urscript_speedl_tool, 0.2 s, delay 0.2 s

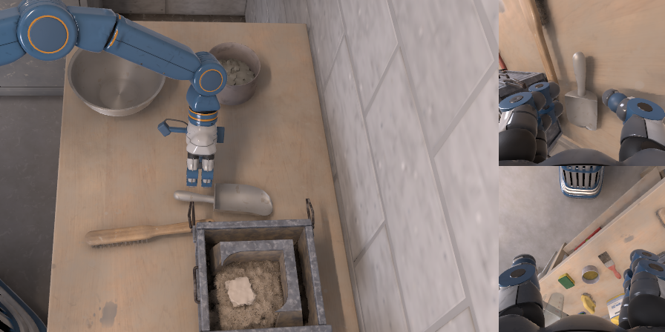R -332 937 233, 0 100 0, 64 0 77, 115, tips 0 -72 116, 15 70 117, -15 70 117. L 30 1170 670, 0 87 -49, 0 49 87, 52, tips 0 38 116, 15 -36 118, -15 -37 117. Camera 2134, 10 86 50, 99 -12 0

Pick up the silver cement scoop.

speedl(in_tool([0.000, 0.000, 0.000, 0.00, 0.00, 0.00]), a=5) # right
rq_move(0) # right
set_thumb([0.000, 0.000, 0.000]) # right
set_index([0.000, 0.000, 0.000]) # right
set_middle([0.000, 0.000, 0.000]) # right
speedl(in_tool([-0.006, 0.001, 0.032, 0.02, 0.02, 0.02]), a=5) # left
rq_move(142) # left
set_thumb([0.000, -0.011, 0.000]) # left
set_index([0.000, 0.006, 0.000]) # left
set_middle([0.000, 0.008, 0.000]) # left
